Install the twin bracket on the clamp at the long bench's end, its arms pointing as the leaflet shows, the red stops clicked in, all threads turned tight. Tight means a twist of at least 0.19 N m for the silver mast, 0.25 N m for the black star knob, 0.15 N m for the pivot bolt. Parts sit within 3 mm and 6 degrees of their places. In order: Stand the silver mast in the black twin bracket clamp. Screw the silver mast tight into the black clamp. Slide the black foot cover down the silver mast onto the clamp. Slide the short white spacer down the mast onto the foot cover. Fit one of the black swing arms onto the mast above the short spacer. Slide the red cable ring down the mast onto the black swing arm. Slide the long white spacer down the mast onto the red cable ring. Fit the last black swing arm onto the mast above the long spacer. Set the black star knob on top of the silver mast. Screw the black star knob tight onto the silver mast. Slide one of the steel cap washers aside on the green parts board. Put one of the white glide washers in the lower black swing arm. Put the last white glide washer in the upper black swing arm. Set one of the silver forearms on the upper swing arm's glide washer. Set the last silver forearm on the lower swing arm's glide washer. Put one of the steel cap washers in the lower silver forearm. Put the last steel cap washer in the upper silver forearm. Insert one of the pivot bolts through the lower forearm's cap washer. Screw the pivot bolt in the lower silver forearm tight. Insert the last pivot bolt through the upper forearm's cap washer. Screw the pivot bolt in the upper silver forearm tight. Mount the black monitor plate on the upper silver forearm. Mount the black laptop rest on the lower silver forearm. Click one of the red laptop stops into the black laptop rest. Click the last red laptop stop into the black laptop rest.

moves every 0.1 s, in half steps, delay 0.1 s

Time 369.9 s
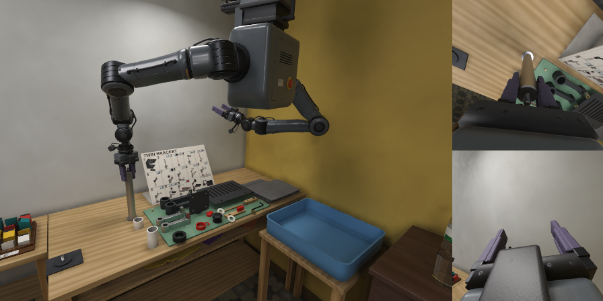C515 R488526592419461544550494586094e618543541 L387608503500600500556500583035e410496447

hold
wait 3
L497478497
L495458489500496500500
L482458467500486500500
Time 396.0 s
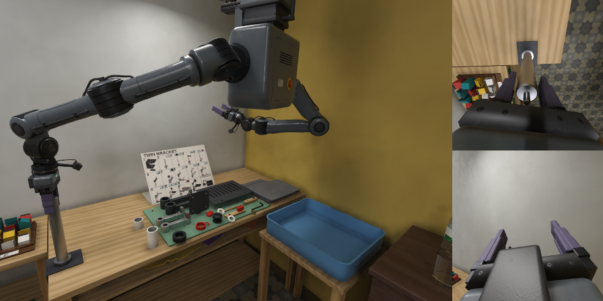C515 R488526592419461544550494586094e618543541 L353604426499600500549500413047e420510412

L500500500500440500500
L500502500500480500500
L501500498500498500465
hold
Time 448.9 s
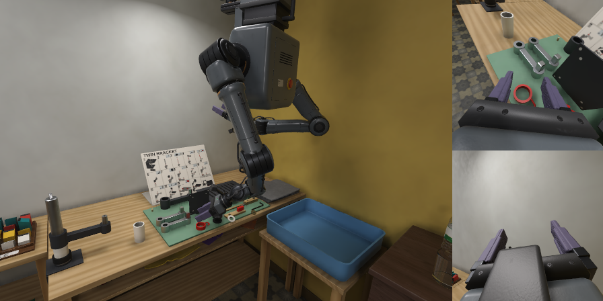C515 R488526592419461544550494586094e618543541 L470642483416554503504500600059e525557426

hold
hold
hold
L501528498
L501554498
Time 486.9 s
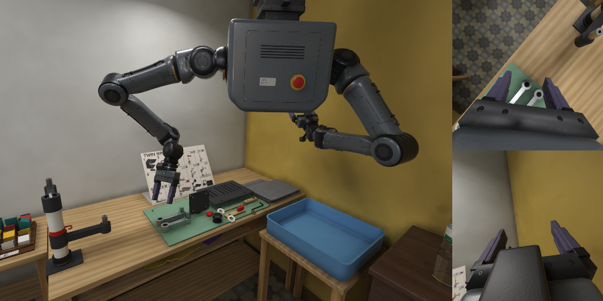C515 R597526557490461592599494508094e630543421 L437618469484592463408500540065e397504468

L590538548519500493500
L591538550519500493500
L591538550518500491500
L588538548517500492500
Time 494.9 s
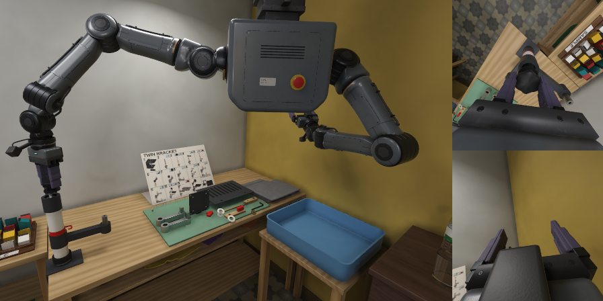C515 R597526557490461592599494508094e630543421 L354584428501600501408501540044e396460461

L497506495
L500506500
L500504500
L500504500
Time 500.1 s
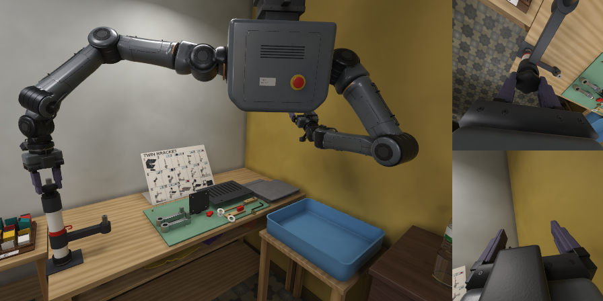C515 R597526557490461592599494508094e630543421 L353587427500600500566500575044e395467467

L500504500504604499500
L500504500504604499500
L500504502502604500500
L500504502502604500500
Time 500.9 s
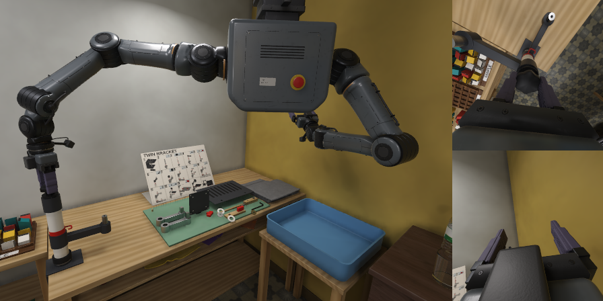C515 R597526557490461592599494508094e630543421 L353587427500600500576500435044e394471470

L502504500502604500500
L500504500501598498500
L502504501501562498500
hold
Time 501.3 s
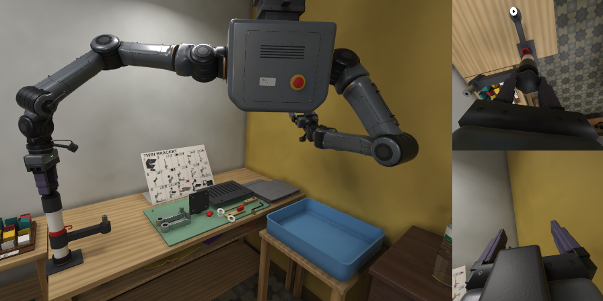C515 R597526557490461592599494508094e630543421 L353587427500600500510500401044e394472470

L500502500500504500500
hold
hold
hold
L500498500500454500500
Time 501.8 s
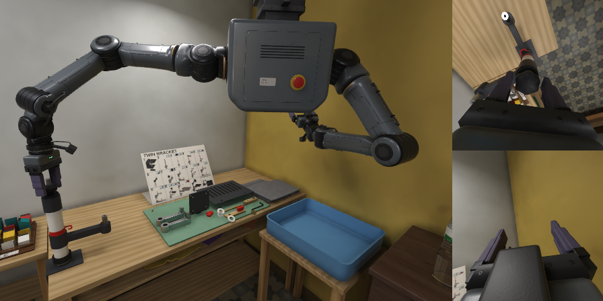C515 R597526557490461592599494508094e630543421 L353588427501600500501500400059e394473470

L500500500500410500500
L500500500500394500500
L500500500500392500500
L500500500500392498500
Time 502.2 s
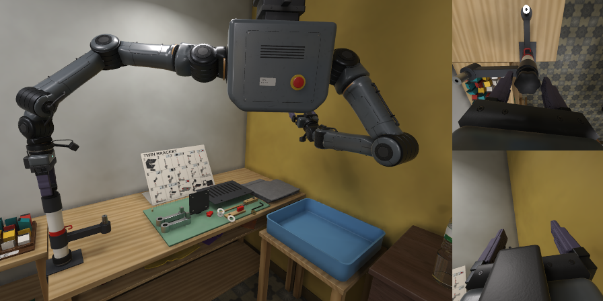C515 R597526557490461592599494508094e630543421 L353588427500600501552500415059e394472470

L500500500500394498500
L500500500500394500500
L500500500498392500500
L499500502498392500500
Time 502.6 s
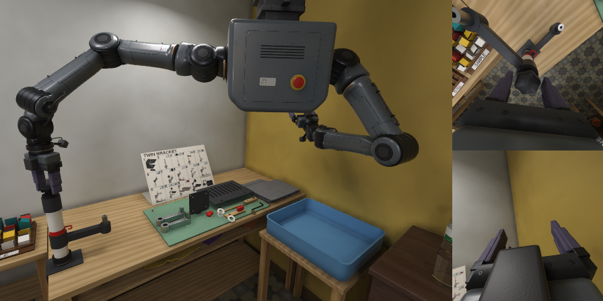C515 R597526557490461592599494508094e630543421 L353587427501600501598499479059e394471468

L498500500500394500500
L500500500500394500500
L502500500500392498500
L500498500500392498500
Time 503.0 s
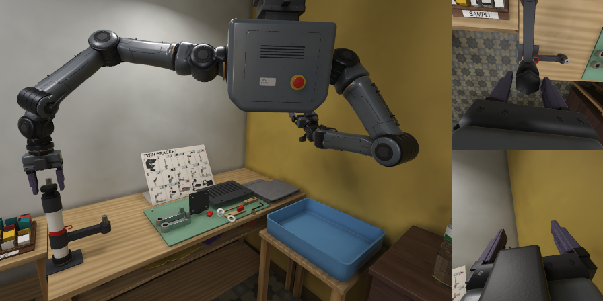C515 R597527557490461592599494508094e630543421 L353588427500600501582499557059e395469467

L500500500500394500500
L500500500498394500500
L500500500498392499500
L500500500500392498500
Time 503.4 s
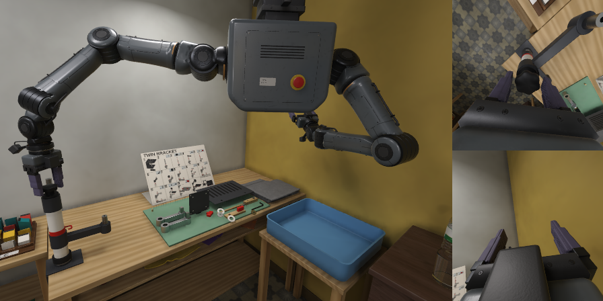C515 R597526557490461592599494508094e630543421 L353587427501600500505500600059e395467465

L500500500500394500500
L500500498498394500500
L500500500498392500500
L500500500500392500500
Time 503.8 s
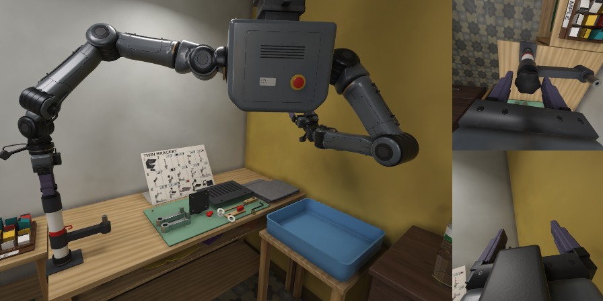C515 R597526557490461592599494508094e630543421 L353587427501600500438500579059e395465463

L500500500500394498500
L500500500500394498500
L500500500500392500460
L500500500500392500460
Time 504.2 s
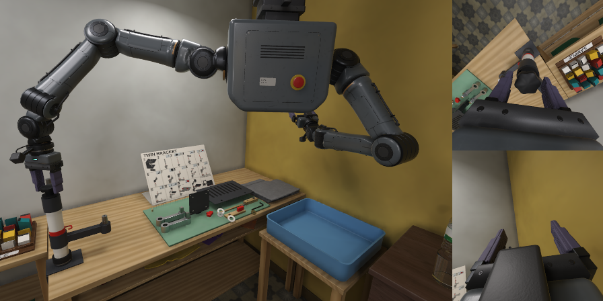C515 R597526557490461592599494508094e630543421 L353587427501600501400501509059e396463460

L500500500500400498460
L500500500498440499500
L500500500498488500460
L500500500500542500490
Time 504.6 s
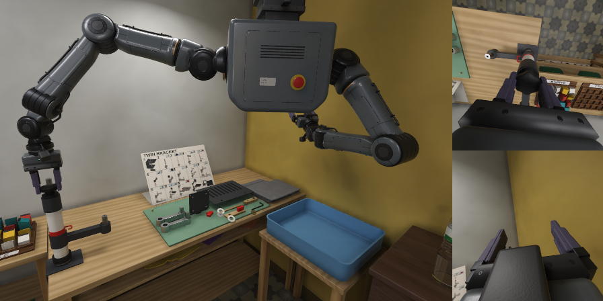C515 R597526557490461592599494508094e630543421 L353587427501600500417501445044e397460456

L500500500500586500490
L500500500500604502490
L500500500500608502500
L500500500502608501500
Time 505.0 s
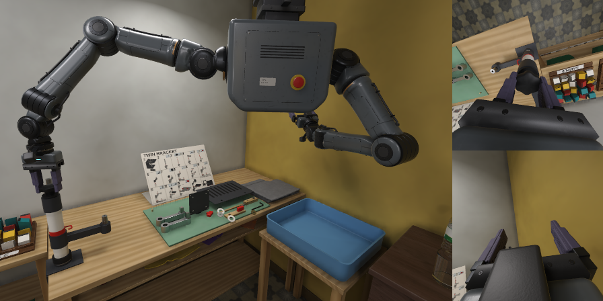C515 R597526557490461592599494508094e630543421 L353587427501600500400501504044e396463460

L500500500502606501500
L500500502502606501500
L500500502502608501500
L500500502502608501500
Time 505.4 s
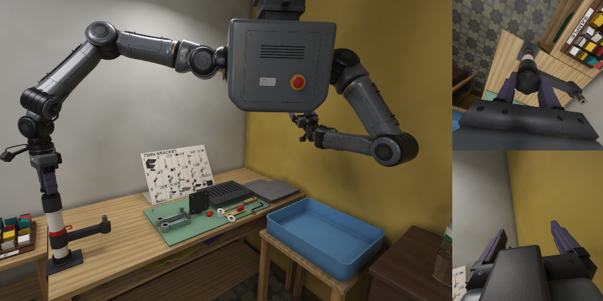C515 R597526557490461592599494508094e630543421 L353588427501600500427501568044e395464463

L500500500502608501500
L500500500504608499500
L500500500504606499500
L500500502504606499500
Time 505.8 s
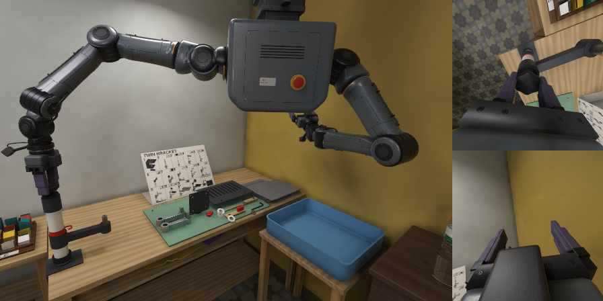C515 R597526557490461592599494508094e630543421 L353588427501600499510501599044e395467466

L500500502504608499500
L502500500504608499500
L502500500504608499500
L500500500504606499500
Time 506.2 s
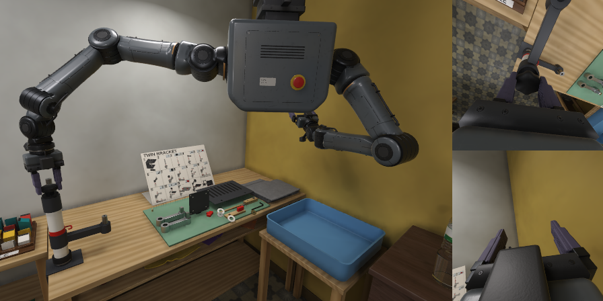C515 R597526557490461592599494508094e630543421 L353588427500600499573501568044e395468467

L500500500503606497500
L502500500503608497500
L502500500501608498500
L500500500501608498500
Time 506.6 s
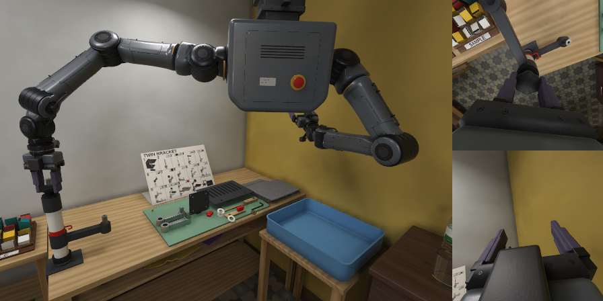C515 R597526557490461592599494508094e630543421 L353588427499600500600501494044e394470469

L500500500501608498500
L500500500501606498500
L500500500500606498516
L500500500500608498500
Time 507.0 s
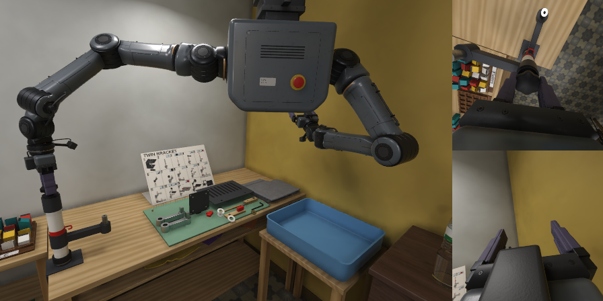C515 R597526557490461592599494508094e630543421 L353588427500600501564501423044e394472470

L500500500500600498500
L500500500500562500500
L502500500500522500500
hold
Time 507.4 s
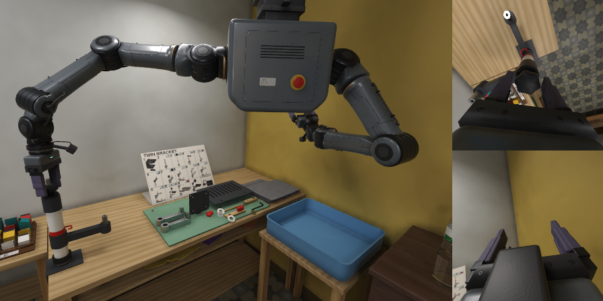C515 R597526557490461592599494508094e630543421 L353588427500600501501501400060e394473470

L500500500
hold
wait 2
L500500500500454500500
L500500500500408500500
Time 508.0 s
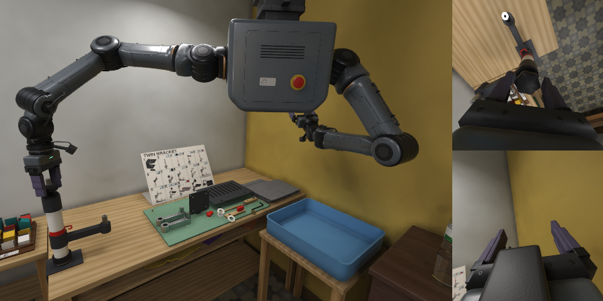C515 R597526557490461592599494508094e630543421 L353588427501600501501501400060e394473470

L500500500500394498500
L500500500500394498500
L500500500498394500500
L500500500498392500500
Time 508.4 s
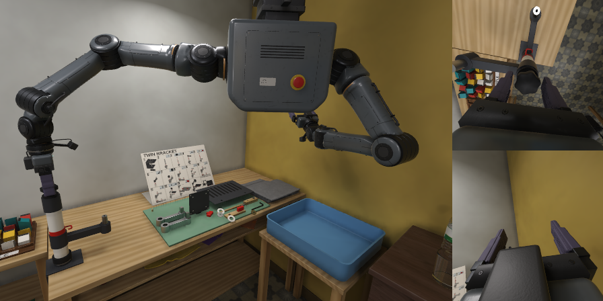C515 R597526557490461592599494508094e630543421 L353588427501600501568500427060e394472469

L498500500500392500500
L498500500500394500500
L500500500500394498500
L500500500500392498500
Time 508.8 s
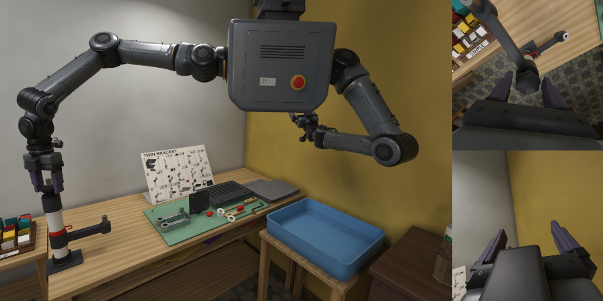C515 R597526557490461592599494508094e630543421 L353588427501600501600499510060e394470468

L500500500498392500500
L500498500498394500500
L500498500500394500500
L500500500500392500500
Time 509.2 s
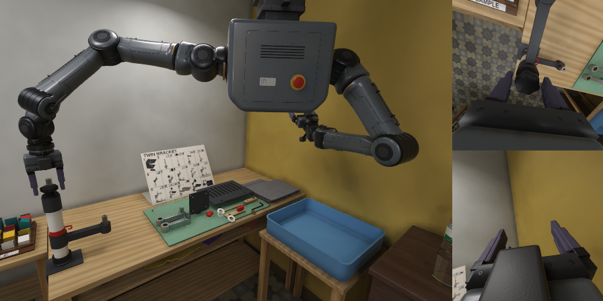C515 R597526557490461592599494508094e630543421 L353588427501600500569499573060e395469467

L501502498500392498500
L500500500500394498500
L500500500498394500500
L500500500498392500500
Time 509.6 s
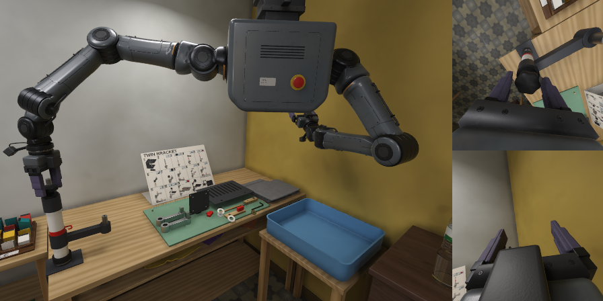C515 R597526557490461592599494508094e630543421 L353588427501600501484499599060e395466465

L500500500500392500500
L498500500500394500500
L500500500500394498500
L502500500500392498500
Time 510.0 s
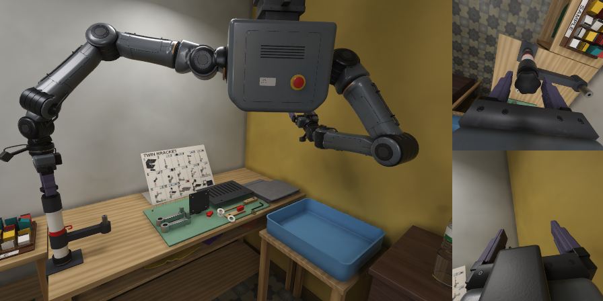C515 R597526557490461592599494508094e630543421 L353588427500600501417500556060e395464462

L500500500498392499500
L500500500498394500500
L500500500500394500500
L500500500500392500460
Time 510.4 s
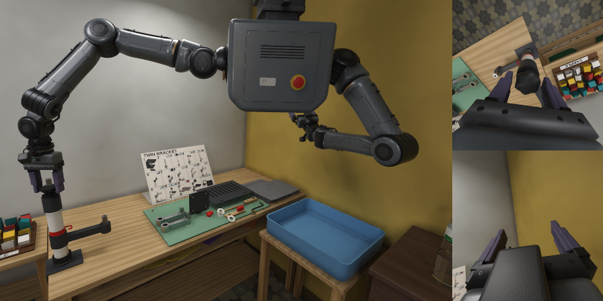C515 R597526557490461592599494508094e630543421 L353588427500600500401500488060e396462459

L498500500500392498460
L500500500500402498460
L500500500500440500500
L500498500500486500500
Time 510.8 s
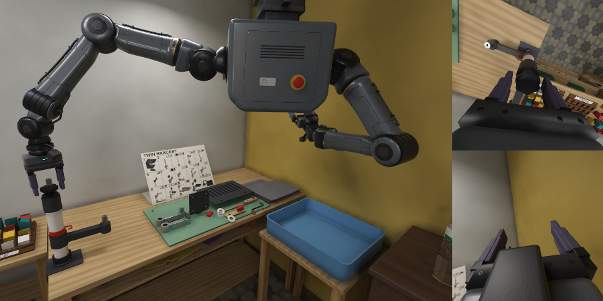C515 R597526557490461592599494508094e630543421 L353588427501600501439501421060e397460454

L500500500500542500460
L500500500500586500490
L500500500500604500490
L500500500500608502490
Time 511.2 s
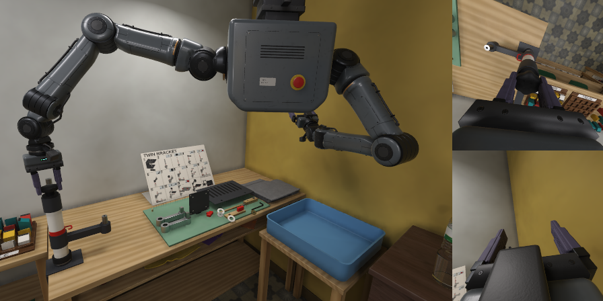C515 R597526557490461592599494508094e630543421 L353588427501600501416501446044e396461457

L500500500500608502500
L500500500502606501500
L500500500502606501500
L500500500502608501500
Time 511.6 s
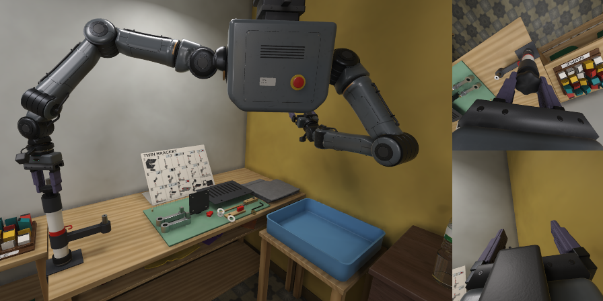C515 R597526557490461592599494508094e630543421 L353588427501600500403501524044e396464461

L500500500502608501500
L500500500502608501500
L500500500502608501500
L500500500502606501500
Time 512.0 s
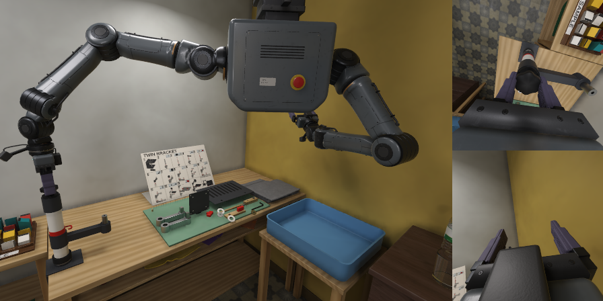C515 R597526557490461592599494508094e630543421 L353588427501600499451501587044e395466464

L500500502504606501500
L500500500504608501500
L500500502504608499500
L500500502504608499500
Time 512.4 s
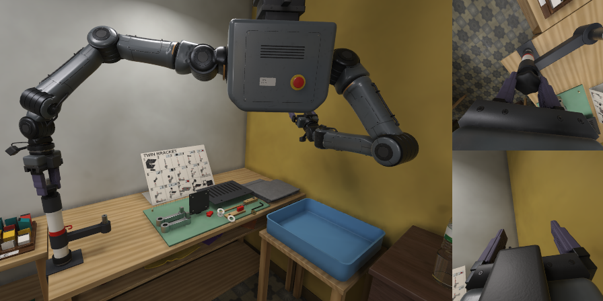C515 R597526557490461592599494508094e630543421 L353588427500600499520501598044e395467466

L500500500504608499500
L500500500504606499500
L500500500503606497500
L500500500503608497500
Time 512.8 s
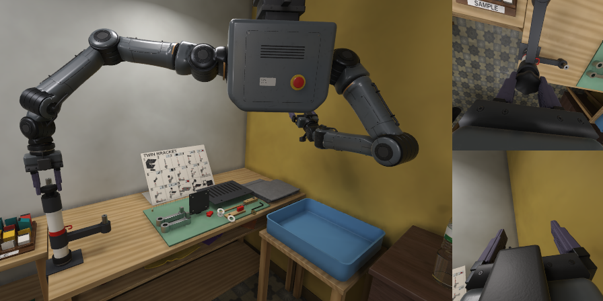C515 R597526557490461592599494508094e630543421 L353588427499600499585501552044e395469468

L502500500503608497500
L502500500501606498500
L500500500501606498500
L500500500501608498500
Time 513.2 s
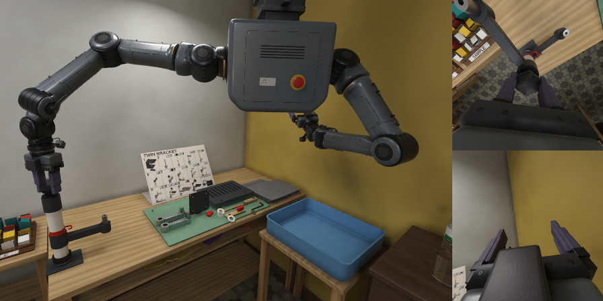C515 R597526557490461592599494508094e630543421 L353588427499600500597501474044e394470469

L500500500500608498500
L500500500500608498515
L500500500500608498500
L500500500500600498500
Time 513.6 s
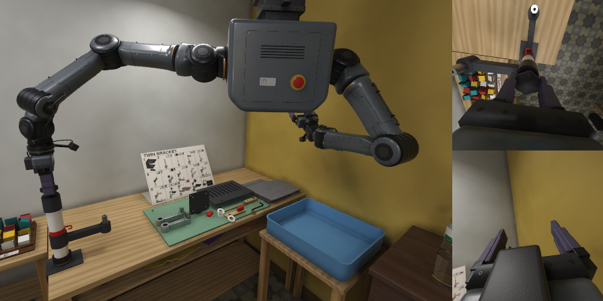C515 R597526557490461592599494508094e630543421 L353588427500600501538501407044e394472470

L500500500500562498500
hold
hold
L502500500500500500500
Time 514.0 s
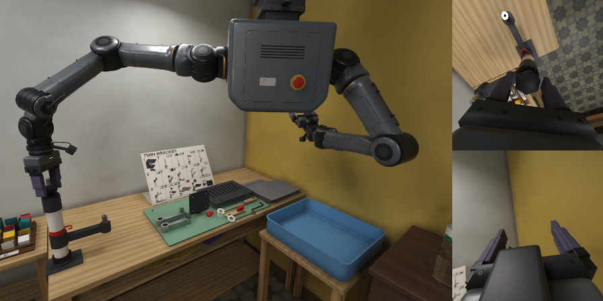C515 R597526557490461592599494508094e630543421 L353588427501600501501501400059e394473470

hold
hold
hold
L500500500500454500500
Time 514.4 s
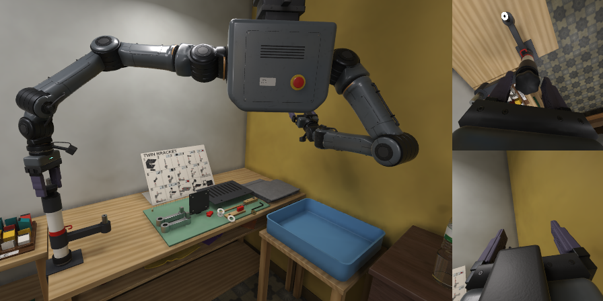C515 R597526557490461592599494508094e630543421 L353588427501600501501501400059e394473470

L500500500500410500500
L500500500500394498500
L500500500500394498500
L500500500498394500500
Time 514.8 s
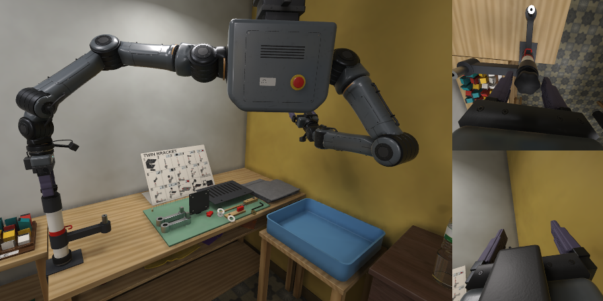C515 R597526557490461592599494508094e630543421 L353588427501600501560500420059e394472469

L500500500498392500500
L500500500500392500500
L498500500500394500500
L498500500500394498500
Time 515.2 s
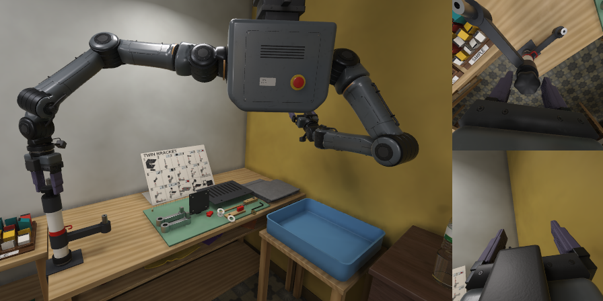C515 R597526557490461592599494508094e630543421 L353588427500600501599500489059e394471469

L500500500500394498500
L500500500500394500500
L500498500498392500500
L500498500498392500500
